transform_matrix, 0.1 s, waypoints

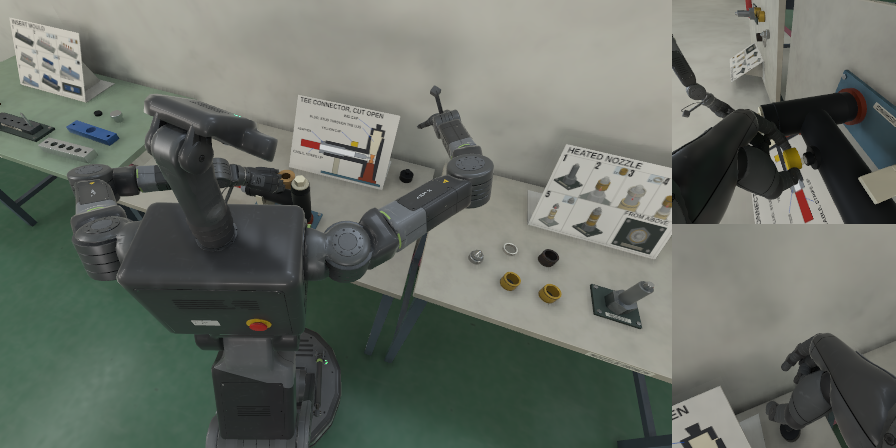R 669 -534 302, 60 40 -69, 55 -83 0, 29, tips 15 16 124, 15 77 126, 7 44 74, -10 40 66, -21 39 60. L 468 -10 187, 73 -25 -63, 33 94 0, 13, tips 18 -28 124, 19 -66 125, 6 -45 63, -10 -43 56, -22 -42 51. Base. Camera -331 -190 996, 61 -2 -79, 0 -100 3
right matrix: 0.579 0.554 0.599 0.669 0.385 -0.833 0.398 -0.534 0.719 0.000 -0.695 0.302; gripper: 0.029; thumb: 0.015 0.016 0.124; index: 0.015 0.077 0.126; middle: 0.007 0.044 0.074; ring: -0.010 0.040 0.066; little: -0.021 0.039 0.060
left matrix: -0.599 0.327 0.731 0.468 0.208 0.945 -0.253 -0.010 -0.773 0.001 -0.634 0.187; gripper: 0.013; thumb: 0.018 -0.028 0.124; index: 0.019 -0.066 0.125; middle: 0.006 -0.045 0.063; ring: -0.010 -0.043 0.056; little: -0.022 -0.042 0.051
base: 0.000 0.000 0.000

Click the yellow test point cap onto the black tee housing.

right matrix: 0.578 0.554 0.600 0.669 0.385 -0.833 0.398 -0.535 0.720 0.000 -0.694 0.303; gripper: 0.030; index: 0.015 0.078 0.126; little: -0.021 0.039 0.059
left matrix: -0.599 0.336 0.727 0.473 0.215 0.942 -0.258 -0.010 -0.771 0.002 -0.636 0.186; gripper: 0.000; thumb: 0.023 -0.058 0.112; index: 0.021 -0.036 0.112; little: -0.021 -0.041 0.051
base: 0.000 0.000 0.001
